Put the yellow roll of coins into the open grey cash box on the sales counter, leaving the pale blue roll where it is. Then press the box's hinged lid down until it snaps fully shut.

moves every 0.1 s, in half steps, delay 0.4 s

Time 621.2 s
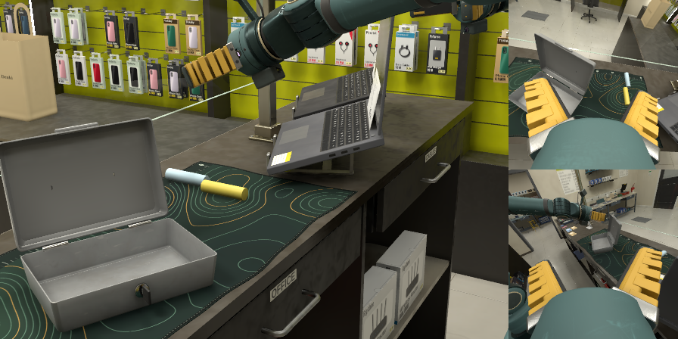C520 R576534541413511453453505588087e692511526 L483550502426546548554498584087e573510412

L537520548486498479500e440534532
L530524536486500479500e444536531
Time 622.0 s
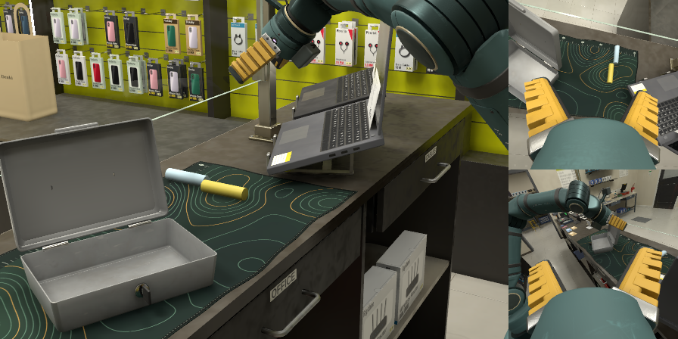C520 R576534541413511453453505588087e692511526 L499555525441572536551499586087e549523424

L505514503493502489500e482520511
L504508501494502493500e487514507
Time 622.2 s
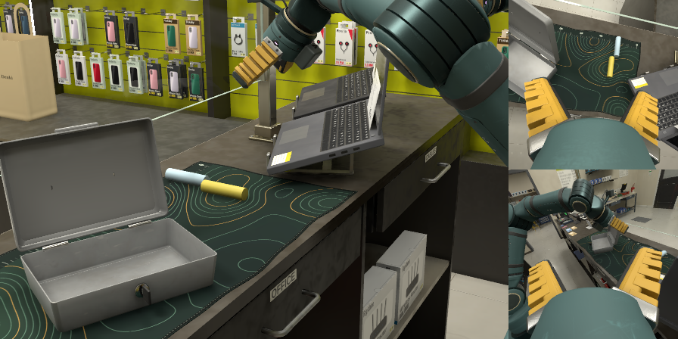C520 R576534541413511453453505588087e692511526 L501558526447578532552500586087e543528428

L502506501
hold
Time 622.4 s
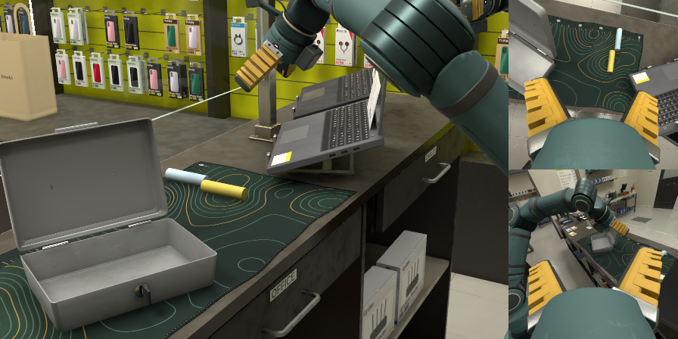C520 R576534541413511453453505588087e692511526 L502560527451581531553500585087e540531429

hold
hold
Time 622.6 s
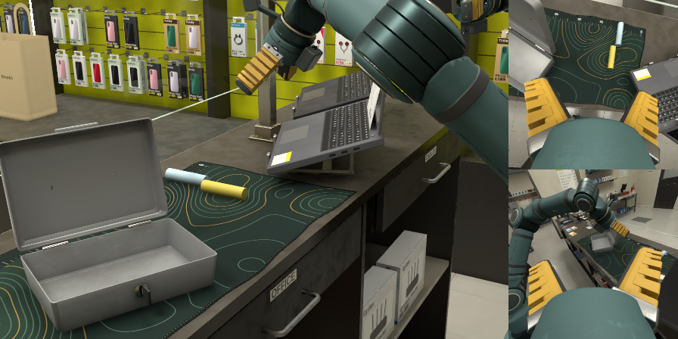C520 R576534541413511453453505588087e692511526 L502561527453583530553500585087e539531430

L495508514499500498496
L490518532499500496485
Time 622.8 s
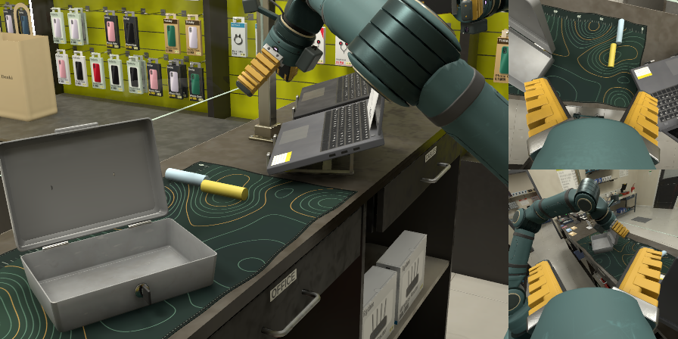C520 R576534541413511453453505588087e692511526 L502562527454584529553500584087e538532430

L479532555499500496500
L470540570497500497474
L469550578497500495500
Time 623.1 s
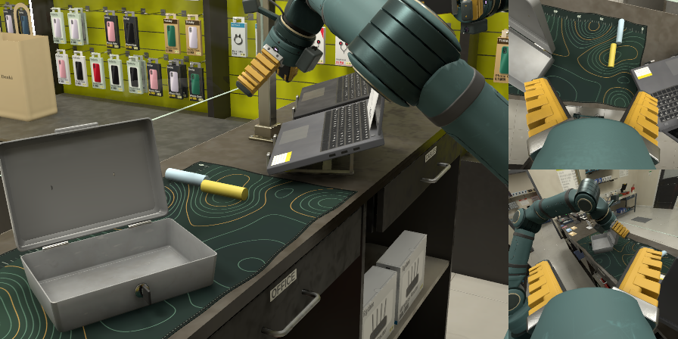C520 R576534541413511453453505588087e692511526 L502562527454584529553500584087e538532430

L467556581497500495486
L467566579497500495500
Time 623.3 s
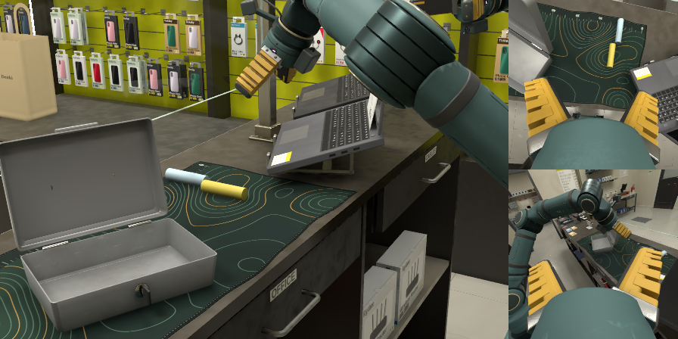C520 R576534541413511453453505588087e692511526 L501564531455585529554500584087e536536437

L467572573497500497500
L468582566499500496500
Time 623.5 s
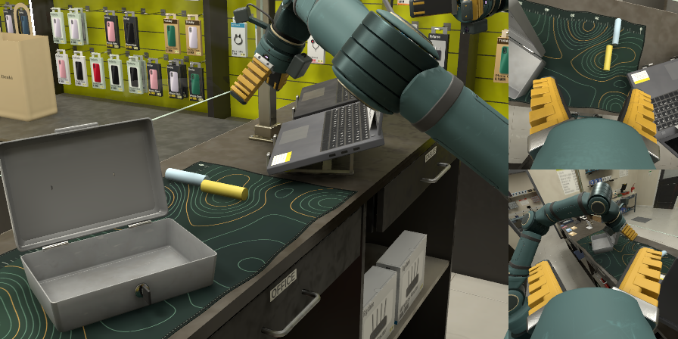C520 R576534541413511453453505588087e692511526 L498567537456585528553500584069e535538441

L469586556499500496500
L474586542498500494500
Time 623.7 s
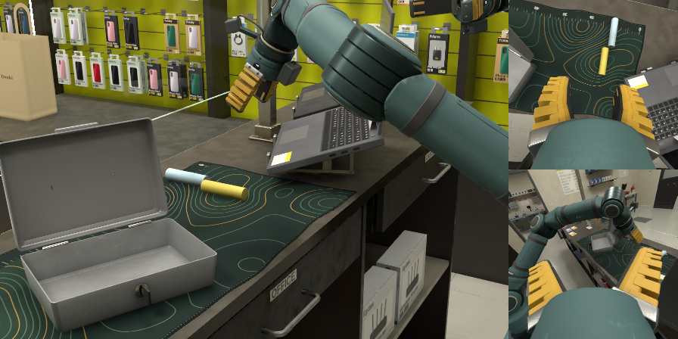C520 R576534541413511453453505588087e692511526 L495573546458587527553500585057e533543451

L477582531497500497500
L482564519
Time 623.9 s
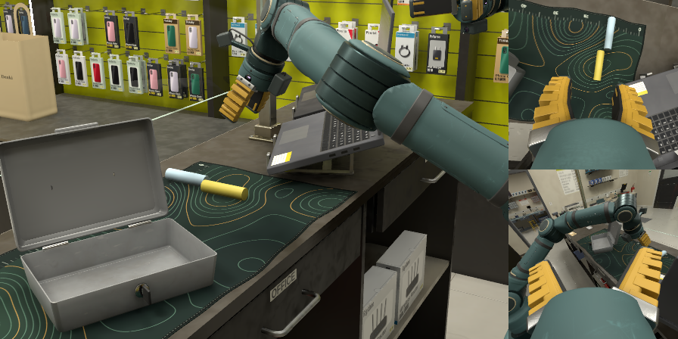C520 R576534541413511453453505588087e692511526 L491583555460588525553500584056e532552464

L490540509
L496520501
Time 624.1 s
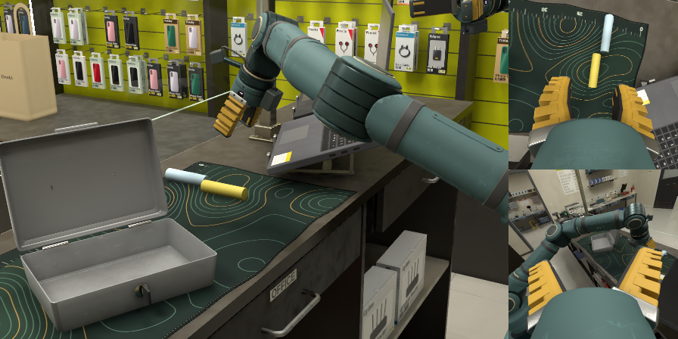C520 R576534541413511453453505588087e692511526 L488589559461589525553500585056e532555467

L498512501
hold
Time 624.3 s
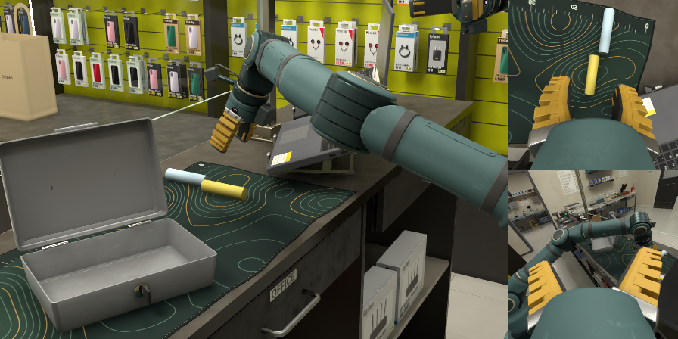C520 R576534541413511453453505588087e692511526 L486598563463590523553500585056e531561472

hold
hold
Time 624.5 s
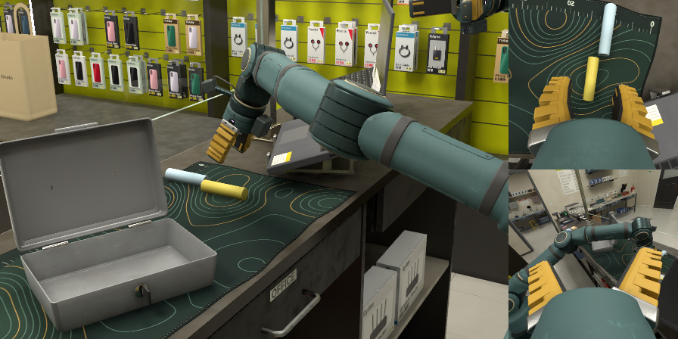C520 R576534541413511453453505588087e692511526 L485603564463590523553500585056e531563473

hold
hold
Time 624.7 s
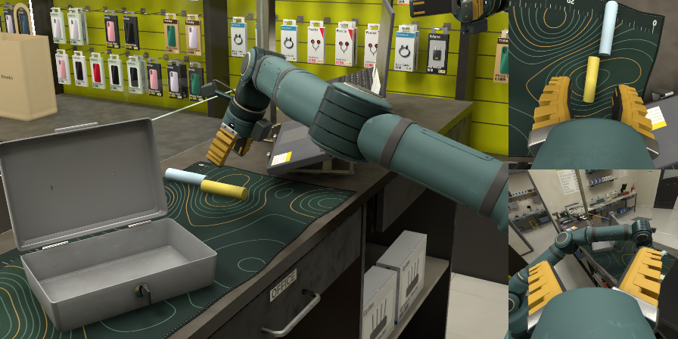C520 R576534541413511453453505588087e692511526 L484604564463590523553500585056e531564473

L495514503
L491532506
L487554507
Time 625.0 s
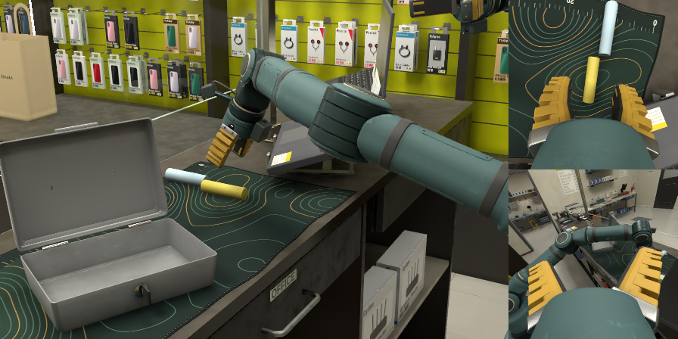C520 R576534541413511453453505588087e692511526 L484604564463590524553500585056e531564473

L486564508
L489560507e493540506
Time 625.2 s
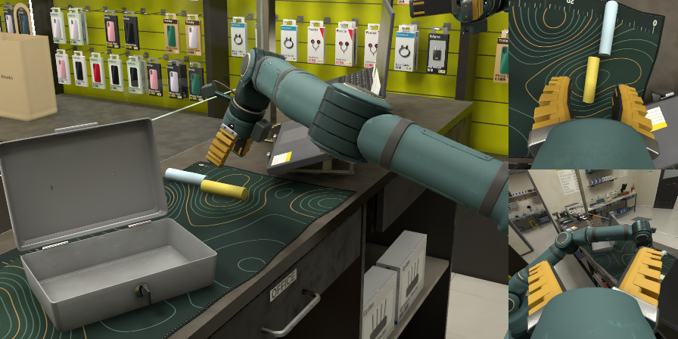C520 R576534541413511453453505588087e692511526 L484605564463590524553500585056e531565473

L495548505500500500460
L498536501500498500460
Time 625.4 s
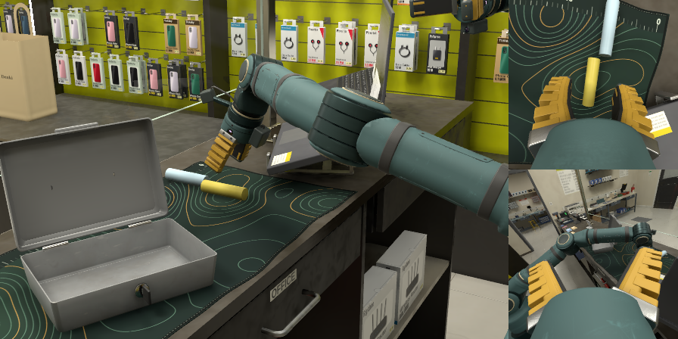C520 R576534541413511453453505588087e692511526 L483609565463590524554500584056e531566474

L499524498500500500460
L499514498
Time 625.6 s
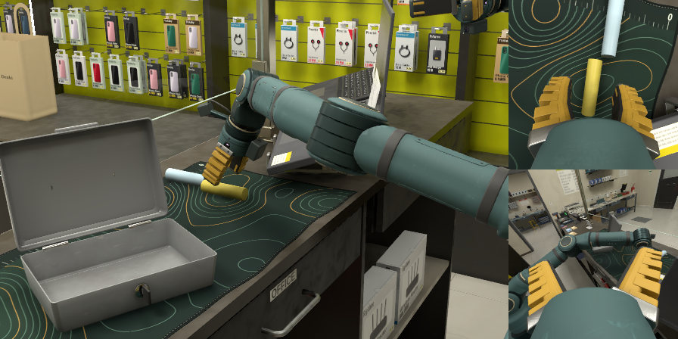C520 R576534541413511453453505588087e692511526 L482617566463590523553500585056e530571475

L500506500500500500460
L501500502500500500474
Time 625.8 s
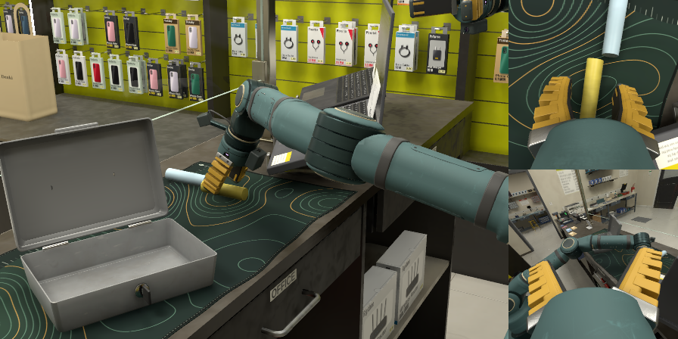C520 R576534541413511453453505588087e692511526 L481621566463590523553500585056e529574476

L501502502
hold
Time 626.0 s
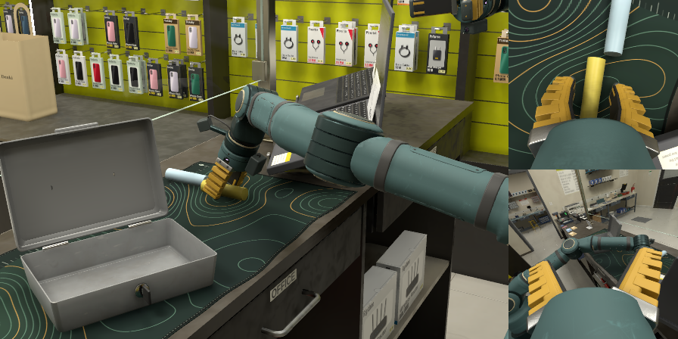C520 R576534541413511453453505588087e692511526 L481623566463590523553500585026e529575475

hold
hold
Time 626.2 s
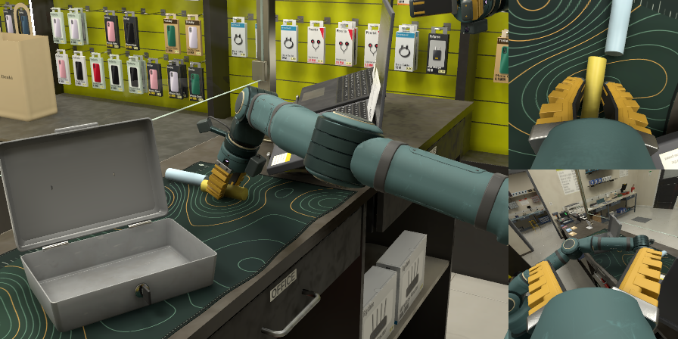C520 R576534541413511453453505588087e692511526 L481622566463590523553500585024e529575475

hold
hold
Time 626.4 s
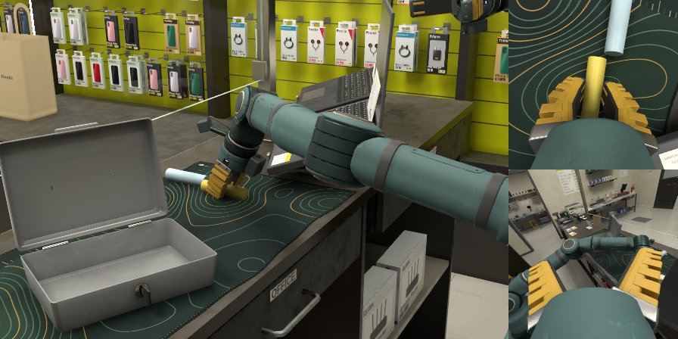C520 R576534541413511453453505588087e692511526 L481622566463590523553500585024e529575476

L500486500
L499466498
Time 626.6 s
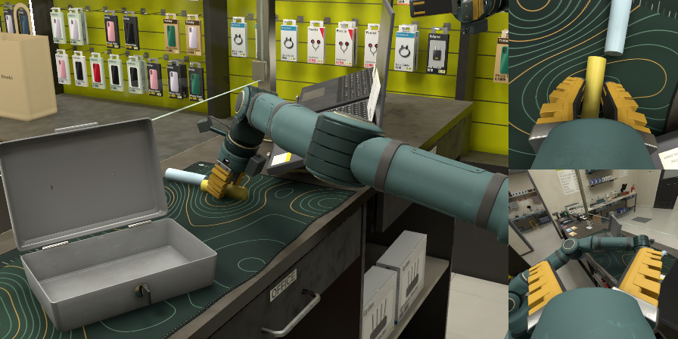C520 R576534541413511453453505588087e692511526 L481622566463590523553500585023e529575475

L501432487502496499500
L505410472500494500500
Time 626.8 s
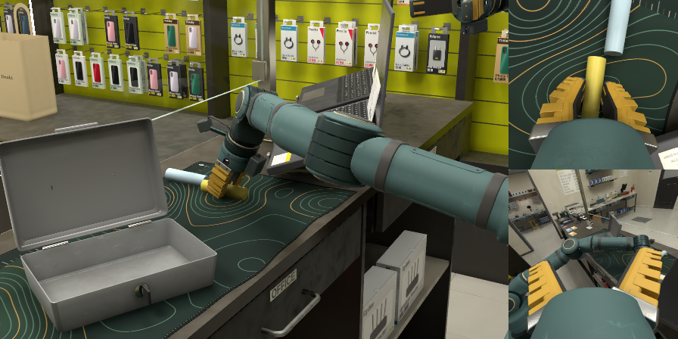C520 R576534541413511453453505588087e692511526 L481622566463590523553500584023e529575475

L509412446500492500500
L511428423500492500500
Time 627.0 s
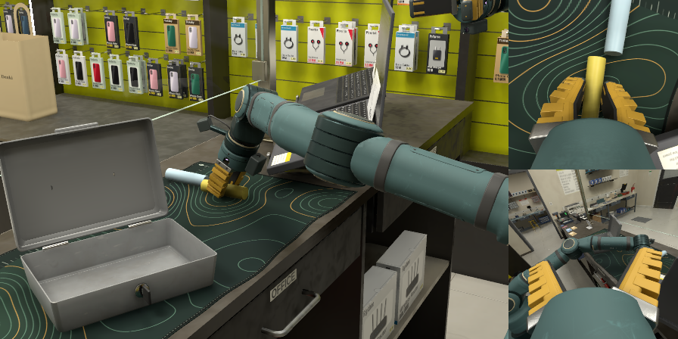C520 R576534541413511453453505588087e692511526 L481621566463590523553500585023e529574475

L511454400500490500500
L514474393500490500500
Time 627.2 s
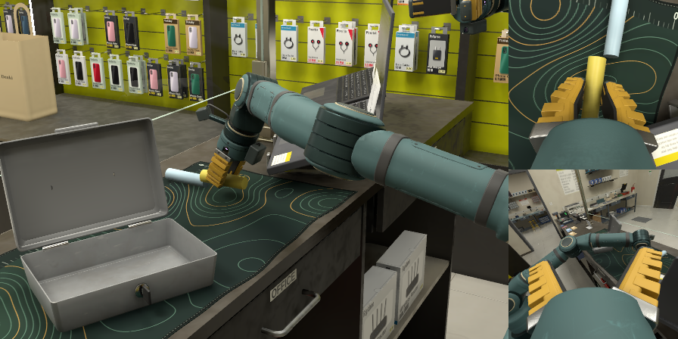C520 R576534542413511453453505588087e692511526 L481614564463590523552500585022e529571474

L515488391499490498500
L515494389499490498500
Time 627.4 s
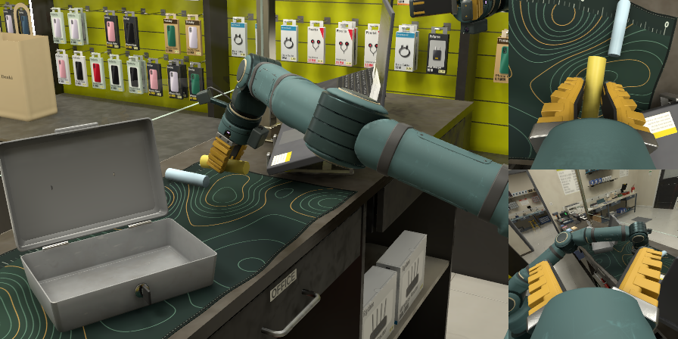C520 R576534542413511453453505588087e692511526 L483603556462590522549500587022e528562465

L512496387499490498500e504466396
L505494385500490500500
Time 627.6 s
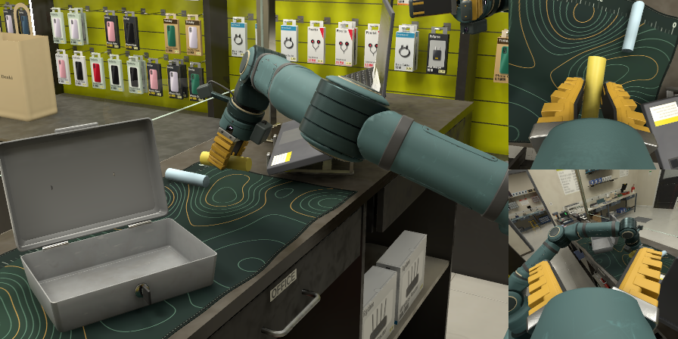C520 R576534541413511452453505588087e692511526 L484601545461590521546500589022e526556454

L491494387500490500500
L474494393499490498500
